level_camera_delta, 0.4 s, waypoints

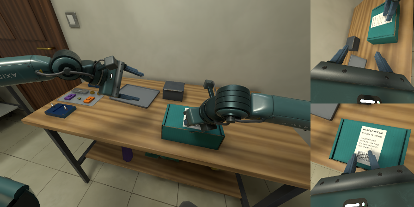R 137 317 331, -12 81 57, 98 0 21, 34. L -64 204 394, 74 51 44, -16 77 -62, 80. Base. Camera 410, 0 58 81, 100 0 0

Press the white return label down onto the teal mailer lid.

R500505500499500500500 L500501502500500500500 B500500500
